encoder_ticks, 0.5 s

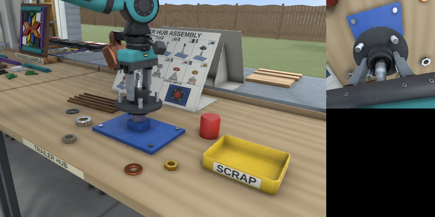R joints 28 -4 108 0 75 -122, 545 -258 118, 0 0 -100, -100 -6 0, 56. Base. Camera 77 -719 325, 73 58 -36, 63 -77 3
2367,2003,3281,2049,2906,664,56,0,0,2048

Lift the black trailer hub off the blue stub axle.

2368,1994,3200,2048,2997,663,46,0,0,2048
